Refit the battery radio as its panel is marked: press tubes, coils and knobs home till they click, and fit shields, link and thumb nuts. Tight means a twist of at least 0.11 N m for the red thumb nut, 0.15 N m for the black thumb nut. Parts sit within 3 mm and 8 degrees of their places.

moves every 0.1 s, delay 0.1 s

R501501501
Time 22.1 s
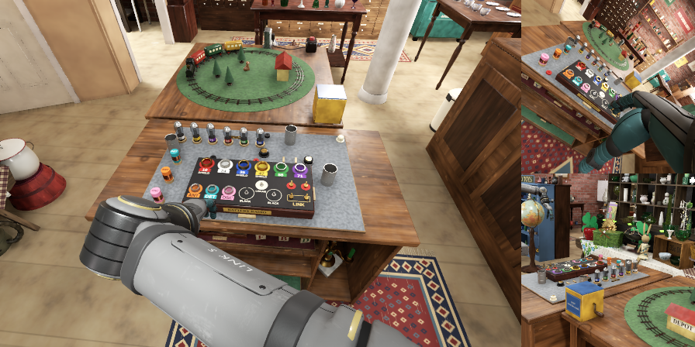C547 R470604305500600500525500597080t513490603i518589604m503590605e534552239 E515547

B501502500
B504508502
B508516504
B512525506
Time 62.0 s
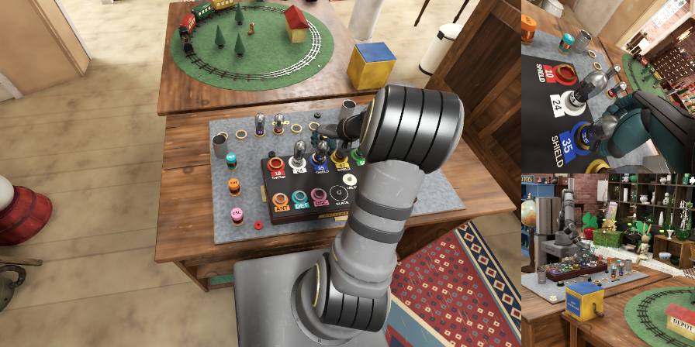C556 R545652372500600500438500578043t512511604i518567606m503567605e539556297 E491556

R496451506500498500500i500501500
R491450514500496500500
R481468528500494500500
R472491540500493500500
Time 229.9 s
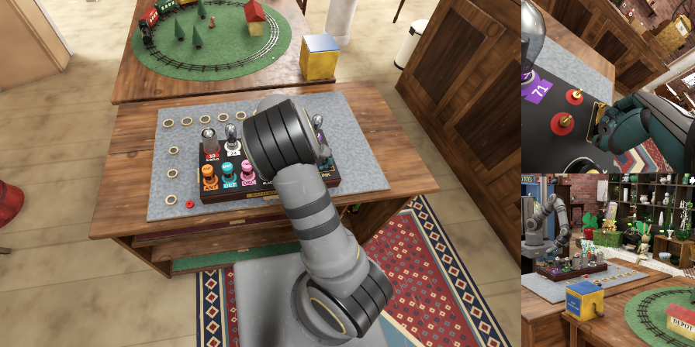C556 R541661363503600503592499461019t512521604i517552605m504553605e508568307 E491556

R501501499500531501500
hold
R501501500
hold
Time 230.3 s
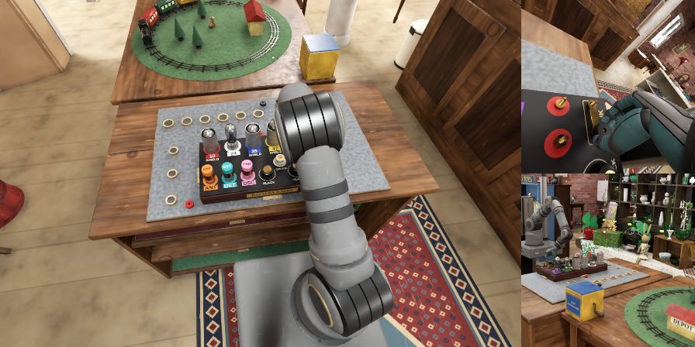C556 R541661363503600502579499438019t512521604i517552605m504553605e515570312 E491556

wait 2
Rt503511498
hold
R501502500
hold
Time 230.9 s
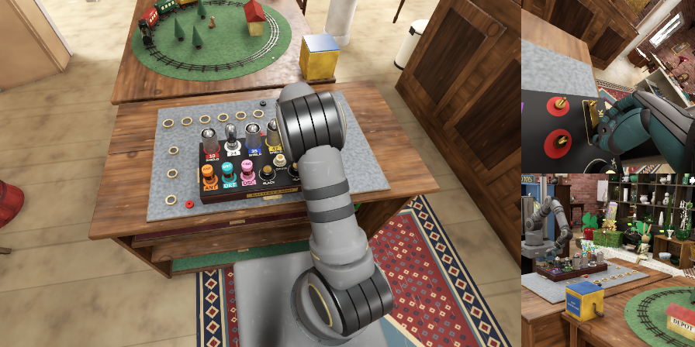C556 R541661363503600502579499438019t513521604i517552605m504553605e516570312 E491556

hold
Rt501506499i500497499m500498499e505498500
R500502500500499499500t500501500i500499500m500499500
R499501500t500499500i500501500m500501500e508497499
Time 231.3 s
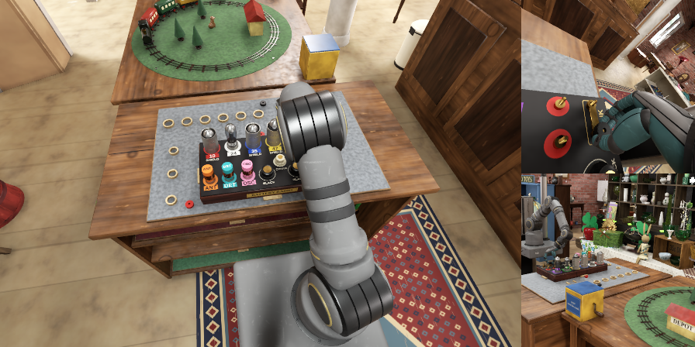C556 R542661363503600502579499438020t513520605i517552605m504553605e516569312 E491556

R499501500500497500500t500499500i500502500m500502500e508496498
R499501500499488500500t500498500i500502500m500503500e511491495
R499501500499476501500t500497500i500503500m500503500e513485489
R500501500500459500500t500496500i500507500m500506500
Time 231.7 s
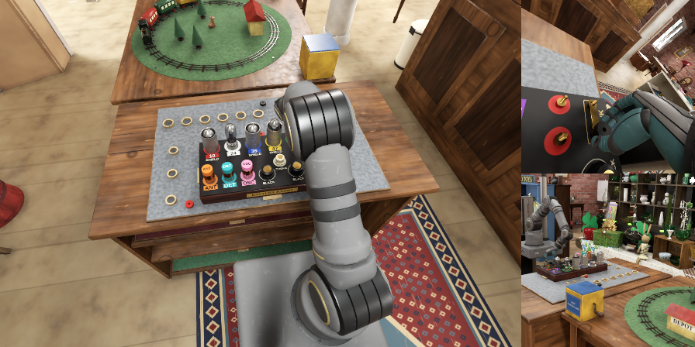C556 R541661362503600502585498448025t513518605i517555605m504556605e519567311 E491556

R500501501500444500500t500498499
R500501501500435500500
R499501501499431500500t500501500
R499501500499430500500
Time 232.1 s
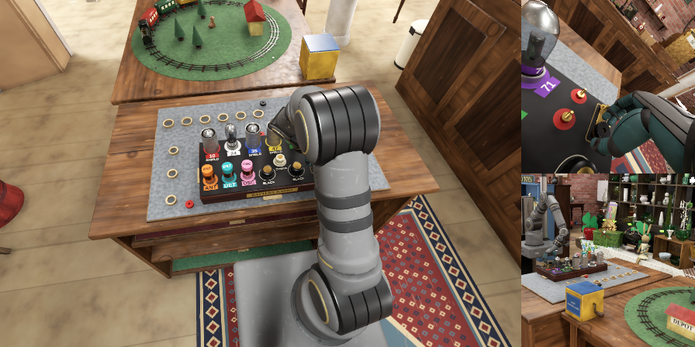C556 R541661363501600503599499512032t513516604i518561605m504561605e522559302 E491556

R499501500499431500500
R499501499499438500500
R499502499500447500500
R499502499500453500500
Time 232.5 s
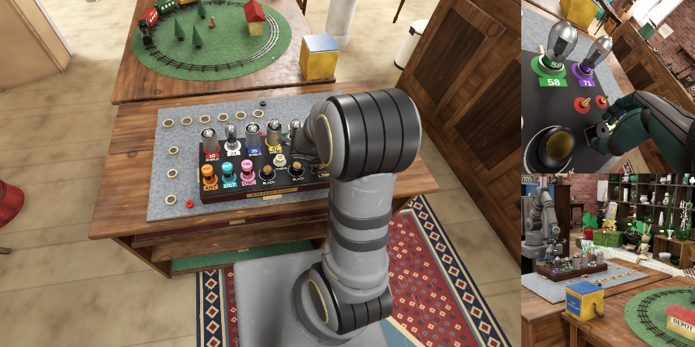C556 R541660363499600503567498574031t513517605i518561605m504561605e526553293 E491556

R499503499499459500500e521494489
R500503498498463500500
R500503499499467500500
R501503499499469500500
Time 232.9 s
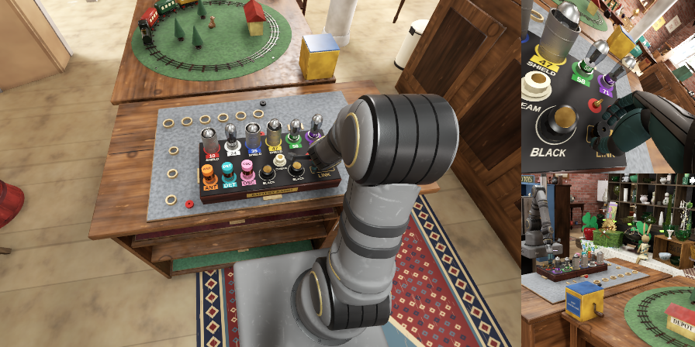C556 R540661363498600501529499596031t513517605i518561605m504561605e534552290 E491556

R501503499500469500500
R501502500500468500500
R501500501500467500500
R501499502501467500500
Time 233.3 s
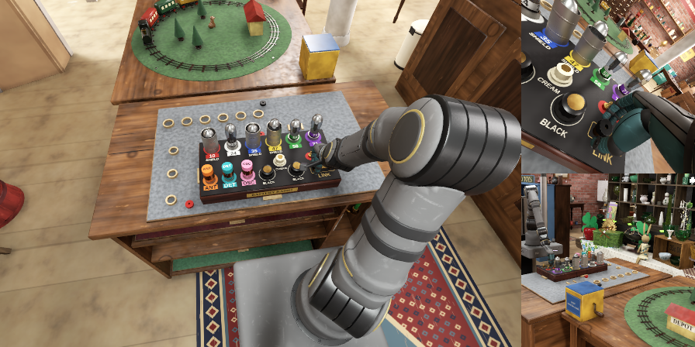C556 R540662362498600499494501600031t513517605i518561605m504561605e549554289 E491556

R501499502501465500500
R501499502501455500500e581543482
R502499503501444500500
R503499503502435501500e577574492
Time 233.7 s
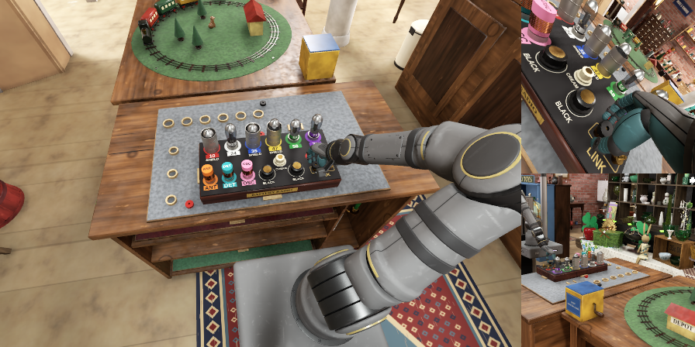C556 R540661362499600498448501585031t513517605i518561605m504561605e574566285 E491556

R504499502502432501500
R502501500501430501500
R500502499500430500500t500503500i500498500m500498500
R500502499500430500500t500505500i500496500m500496500
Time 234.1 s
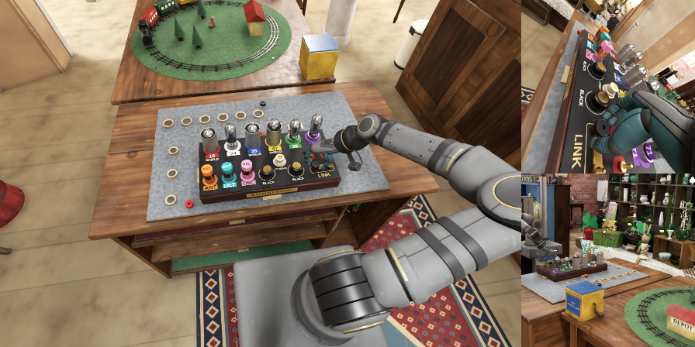C556 R541661363500600500403500524031t513518605i518561605m504561605e588588289 E491556

R500502499500432500500t500505500
R499502499500440500500t500505500i500496500m500496500e482525543
R499502499499455500500t500504500i500501500m500496500
R500501499499482500500t500504500m500496500
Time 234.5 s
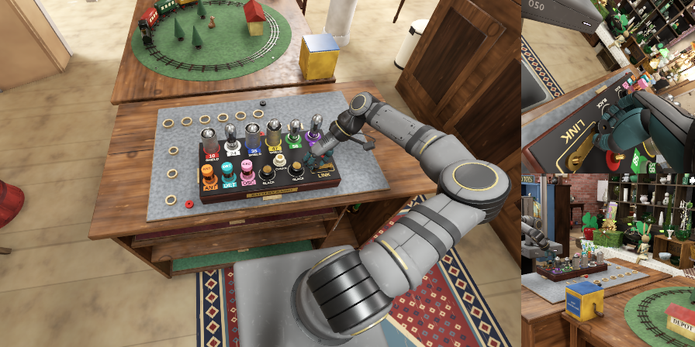C556 R541661362500600500410500457021t513523605i518558605m504556605e584598303 E491556

R500501499499509500500t500502499i500499500m500501500
R500501499500536500500t499506498i500495499m500499499
R499501499500554499500t500509497i500493499m500497499
R499501500500565500500t501510498i500494499
